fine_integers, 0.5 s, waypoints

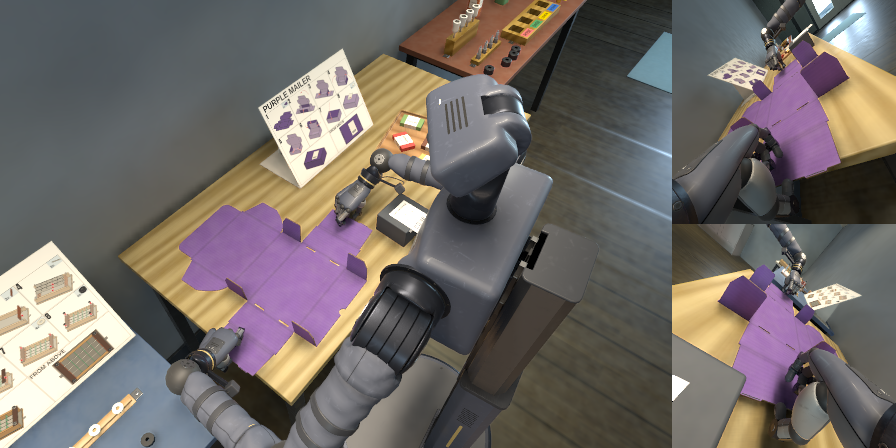R 434 -254 14, 11 19 -98, 25 94 21, 19, tips 16 22 108, 17 69 108, 6 43 75, -10 40 66, -21 39 59. L 457 266 13, 8 -19 -98, -16 97 -21, 19, tips 16 -22 108, 17 -70 108, 6 -43 74, -10 -40 66, -22 -39 60. Base. Camera -32 545 1161, 34 -53 -78, -85 -53 0
43434,-25407,1429,4040,30179,3149,1911,1624,2221,10752,1719,6916,10786,627,4347,7471,-1025,4023,6595,-2127,3866,5920,45725,26573,1310,-2600,30530,-3111,1948,1608,-2204,10766,1703,-6965,10755,617,-4339,7445,-981,-4019,6614,-2153,-3913,6006,0,0,0

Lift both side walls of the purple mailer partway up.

43214,-22441,6055,2020,27917,7705,1569,1791,2597,10562,1692,6878,10740,628,4348,7480,-1037,4037,6597,-2097,3867,5910,45275,23635,6007,-796,28193,-7893,1570,1799,-2618,10518,1686,-6902,10759,614,-4347,7522,-1058,-4018,6616,-2136,-3920,6009,2,0,-2
